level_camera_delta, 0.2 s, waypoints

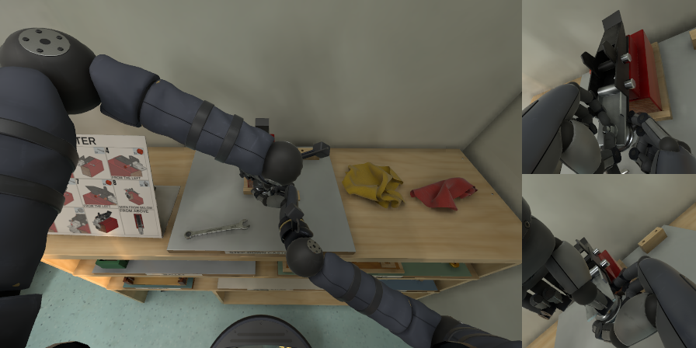R 3 462 347, -75 25 61, 63 1 77, 23, tips 15 20 124, 15 72 126, 6 45 63, -10 43 56, -22 42 51. L 1 447 348, -2 100 4, 40 4 -91, 3, tips 17 -34 106, 18 -60 107, 7 -44 65, -10 -40 58, -21 -41 52. Base. Head 0 50. Camera 606, 0 77 64, 100 0 0

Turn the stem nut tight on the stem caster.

R500499499500500500485t503517496i503481495m500500500r500500500l500500500 L499502501500524500498t503479488i504518488m500499498r499498498l500499498 B500500500 E499500
